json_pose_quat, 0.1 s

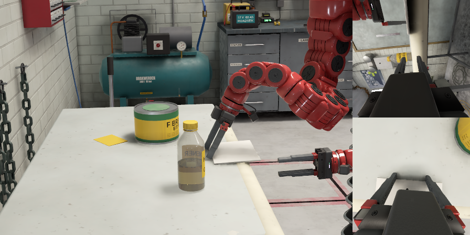R 491 -367 941, 31 -31 -90, -71 -71 0, 80. L 466 -118 935, 70 -71 -5, -4 4 -100, 30. Camera 1770 685 1501, -71 -66 -26, -67 74 -2
{"right": {"position": [0.491, -0.367, 0.941], "rotation": [0.087, 0.900, -0.371, 0.210], "gripper": 0.080}, "left": {"position": [0.466, -0.118, 0.935], "rotation": [0.262, -0.277, 0.671, -0.636], "gripper": 0.030}}

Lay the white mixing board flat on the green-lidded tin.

{"right": {"position": [0.505, -0.381, 0.953], "rotation": [0.086, 0.900, -0.372, 0.209]}}
